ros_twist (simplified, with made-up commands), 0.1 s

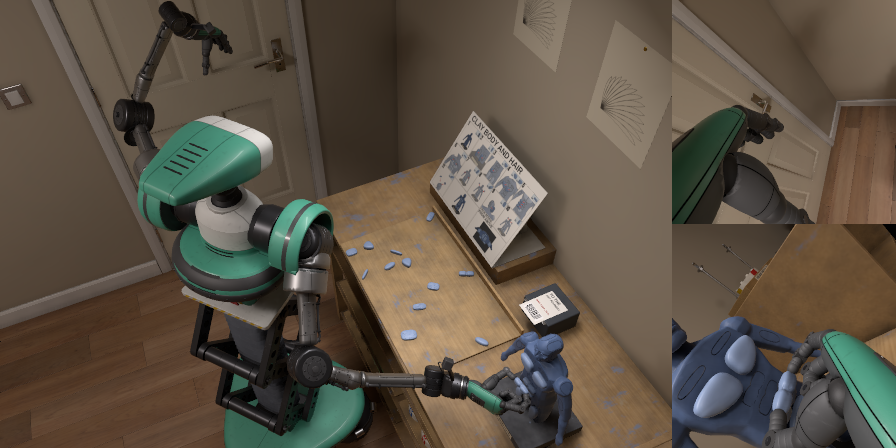R 47 -779 189, 75 -66 0, -66 -75 0, 27, tips 16 19 107, 16 75 108, 7 45 63, -10 43 56, -22 42 51. L 431 306 629, 0 0 -100, -100 0 0, 96, tips 15 12 123, 21 -106 124, 4 -106 125, -13 -107 122, -28 -104 102. Base. Camera -758 -822 1633, 56 37 -74, 47 -88 -9

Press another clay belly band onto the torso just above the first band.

right_twist: {linear: {x: 0.045, y: -0.036, z: 0.005}, angular: {x: 0.00, y: 0.00, z: 0.00}}
right_gripper: {position: 0.011}
right_thumb: {thumb_x: 0.000, thumb_y: 0.000, thumb_z: 0.000}
right_index: {index_x: 0.000, index_y: 0.000, index_z: 0.000}
right_middle: {middle_x: 0.000, middle_y: 0.000, middle_z: 0.000}
right_ring: {ring_x: 0.000, ring_y: 0.000, ring_z: 0.000}
right_little: {little_x: 0.000, little_y: 0.000, little_z: 0.000}
left_twist: {linear: {x: 0.000, y: 0.000, z: 0.000}, angular: {x: 0.00, y: 0.00, z: 0.00}}
left_gripper: {position: 0.096}
left_thumb: {thumb_x: 0.000, thumb_y: 0.000, thumb_z: 0.000}
left_index: {index_x: 0.000, index_y: 0.000, index_z: 0.000}
left_middle: {middle_x: 0.000, middle_y: 0.000, middle_z: 0.000}
left_ring: {ring_x: 0.000, ring_y: 0.000, ring_z: 0.000}
left_little: {little_x: 0.000, little_y: 0.000, little_z: 0.000}
cmd_vel: {linear: {x: 0.000, y: 0.000}, angular: {z: 0.00}}
